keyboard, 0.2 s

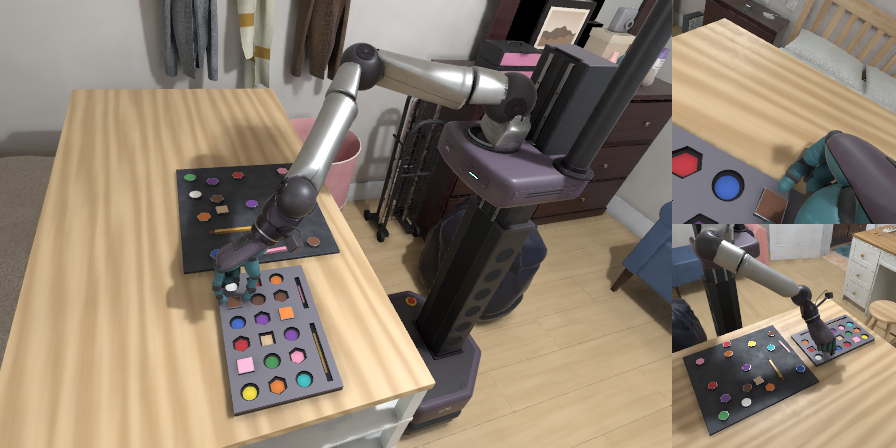R -111 659 528, 1 98 -20, -95 -5 -31, 17, tips 15 25 125, 15 71 126, 7 44 65, -10 42 58, -22 41 53. Base. Camera 1591, 9 64 76, 99 -14 0

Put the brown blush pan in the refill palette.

> d4 r9 w14 i1 e1 z11 thumb 0 -5 0 index 1 4 0 middle 0 0 6 ring 0 1 2 little -1 -1 4
